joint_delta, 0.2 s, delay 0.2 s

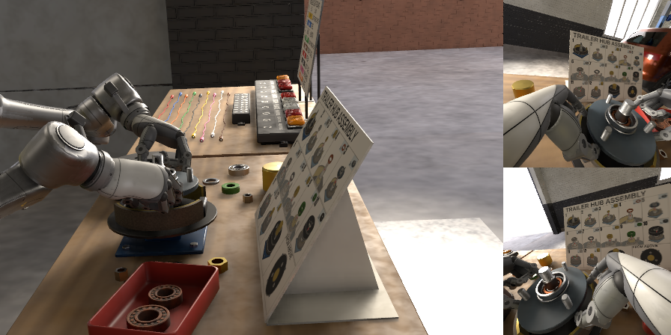R joints 64 67 -66 133 41 -47 115, 594 -67 106, 1 71 -71, 100 -3 -2, 37, tips 13 14 134, 16 87 135, 7 47 77, -11 44 68. L joints 47 56 -41 134 46 -64 101, 591 75 107, 2 -71 -71, -100 -6 2, 38, tips 12 -13 134, 15 -87 135, 6 -47 77, -11 -44 68. Torso joints 540. Base. Camera 789 -1104 487, -2 95 -30, 100 1 -4

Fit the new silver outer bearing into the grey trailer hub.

R558554514506605515466509t499494500i500507500m500500504r500499504 L544554535503592501495508t499505500i501493500m500500504r500500503 T503
